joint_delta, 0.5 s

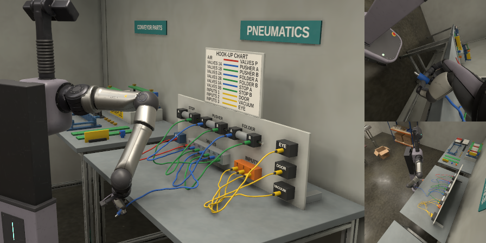R joints 117 77 -68 102 70 -76 128, -4 -405 811, 25 -15 -96, 51 86 0, 1, tips 15 28 89, 16 47 91, 5 37 55, -9 35 49. Torso joints 824. Base. Camera -1126 -1299 1488, 84 49 -23, 50 -87 1

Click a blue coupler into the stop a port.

R476396473538465495538499t503522486i505479483m500501498r500501498 B500500500
